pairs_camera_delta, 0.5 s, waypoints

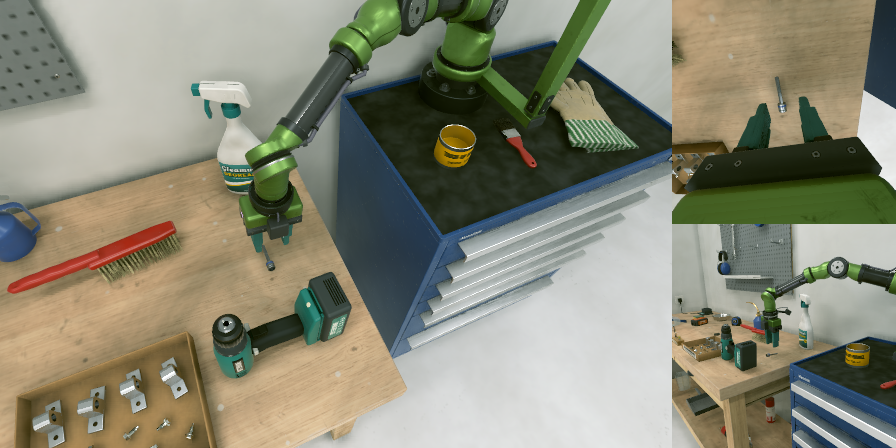R -122 29 706, -15 54 83, 91 -26 33, 42. Camera 668, 2 -57 -82

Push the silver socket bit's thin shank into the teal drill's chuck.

position x=-8 y=+24 z=+20 rotation rx=+0.5 ry=+0.0 rz=+0.0 grip=-19
